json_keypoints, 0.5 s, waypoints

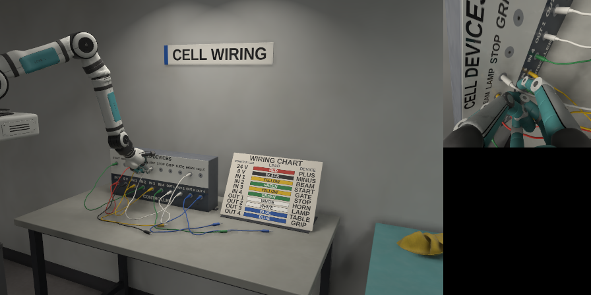R 658 -190 178, 71 0 -70, -57 59 -57, 21, tips 0 29 98, 13 -4 147, -7 -11 122, -8 11 147, -26 -8 109. Base. Camera -724 -1243 643, 89 42 -20, 43 -90 1
{"arm": {"points": [572.4, -189.5, 262.3, 669.1, -201.7, 189.4, 646.0, -177.5, 166.1], "thumb": [0.0, 28.5, 97.6], "index": [13.2, -4.4, 146.8], "middle": [-7.0, -10.7, 122.1], "ring": [-8.2, 11.3, 146.5], "little": [-25.6, -8.3, 108.5]}, "base": [0.0, 0.0, 0.000]}

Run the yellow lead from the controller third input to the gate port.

{"arm": {"points": [541.4, -197.8, 292.9, 637.4, -217.3, 220.3, 614.9, -190.3, 195.9], "thumb": [0.0, 27.6, 99.9], "index": [13.6, -4.4, 146.9], "middle": [-9.3, -13.1, 118.3], "ring": [-8.6, 11.9, 146.8], "little": [-25.7, -8.3, 108.5]}}
